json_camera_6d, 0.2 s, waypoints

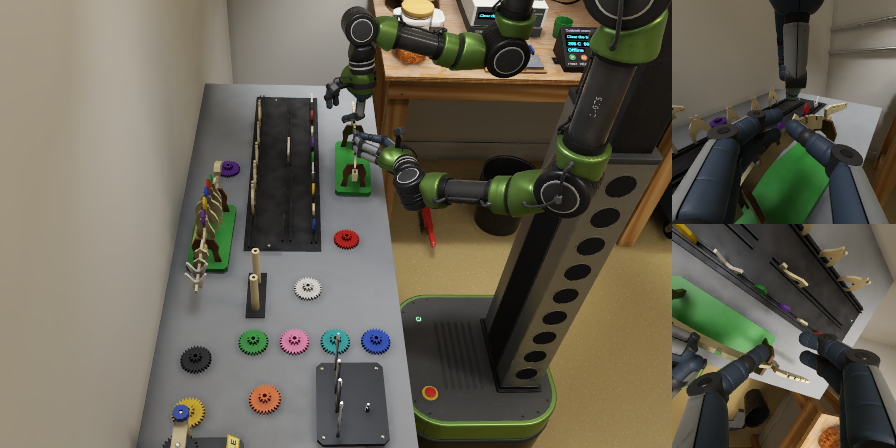R 10 -283 1568, -37 44 82, -60 -79 15, 32, tips 0 -25 145, 12 24 147, -12 24 147. L 61 -209 1539, -70 -48 53, 70 -34 62, 3, tips 0 11 146, 12 -10 147, -12 -10 147. Base. Camera 1945, 5 -69 -72
{"right": {"position": [0.010, -0.283, 1.568], "rotation": [-0.707, 0.436, -0.556, -0.600, -0.787, 0.146], "gripper": 0.032, "thumb": [0.000, -0.025, 0.145], "index": [0.012, 0.024, 0.147], "middle": [-0.012, 0.024, 0.147]}, "left": {"position": [0.061, -0.209, 1.539], "rotation": [0.119, -0.806, -0.579, 0.703, -0.343, 0.622], "gripper": 0.003, "thumb": [0.000, 0.011, 0.146], "index": [0.012, -0.010, 0.147], "middle": [-0.012, -0.010, 0.147]}, "base": [0.000, 0.000, 0.000]}

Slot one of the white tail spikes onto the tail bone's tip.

{"right": {"position": [0.003, -0.276, 1.559], "rotation": [-0.321, 0.680, -0.660, -0.782, -0.583, -0.219], "gripper": 0.032, "thumb": [0.000, -0.025, 0.145], "index": [0.012, 0.024, 0.147], "middle": [-0.012, 0.024, 0.147]}, "left": {"position": [0.061, -0.204, 1.542], "rotation": [0.107, -0.809, -0.578, 0.705, -0.349, 0.618], "gripper": 0.003, "thumb": [0.000, 0.010, 0.146], "index": [0.012, -0.009, 0.147], "middle": [-0.012, -0.009, 0.147]}, "base": [0.000, 0.000, 0.000]}
